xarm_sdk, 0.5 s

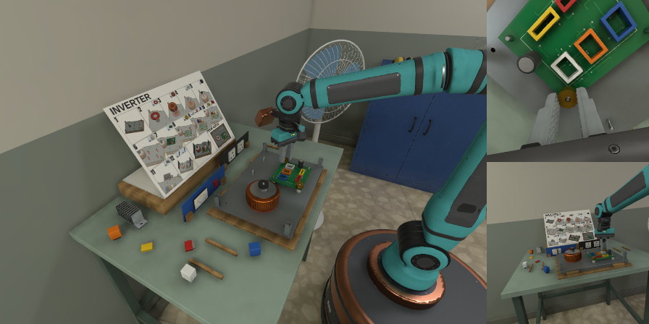R 525 228 889, 0 -1 -100, 16 99 -1, 22. Base. Camera 77 818 1385, 62 -53 -58, -66 -75 -1
arm.set_servo_cartesian([524.7, 228.5, 888.8, -179.5, 0.1, 170.8])
arm.set_gripper_position(172)
base.move(0.0, 0.0, 0.0)

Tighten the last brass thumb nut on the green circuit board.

arm.set_servo_cartesian([524.7, 228.9, 888.7, -180.0, 0.0, 169.8])
arm.set_gripper_position(288)
base.move(0.0, 0.2, 0.0)
